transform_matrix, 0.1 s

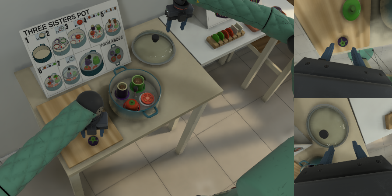R 894 -56 962, 0 0 -100, 2 -100 0, 58. L 499 397 881, 0 0 -100, -17 -99 0, 54. Base. Camera -20 449 1917, 50 -24 -83, -28 -95 10
right matrix: 1.000 0.016 -0.003 0.894 0.016 -1.000 -0.002 -0.056 -0.003 0.002 -1.000 0.962; gripper: 0.058
left matrix: 0.986 -0.167 0.004 0.499 -0.167 -0.986 -0.002 0.397 0.004 0.001 -1.000 0.881; gripper: 0.054
base: 0.000 0.000 0.000

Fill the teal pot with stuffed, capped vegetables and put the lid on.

right matrix: 1.000 0.016 -0.002 0.894 0.016 -1.000 -0.003 -0.056 -0.002 0.003 -1.000 0.962
left matrix: 0.986 -0.166 0.004 0.499 -0.166 -0.986 -0.001 0.397 0.004 0.001 -1.000 0.881
